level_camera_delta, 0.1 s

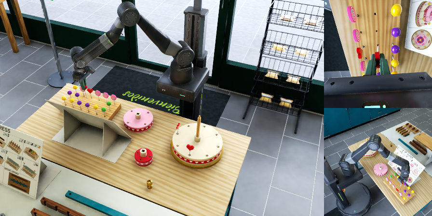R -473 1177 1559, 0 100 0, -38 0 -92, 8. Base. Camera 1346, -1 65 76, 100 1 0

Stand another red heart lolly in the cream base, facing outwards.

R535466489500500500492 B500500500
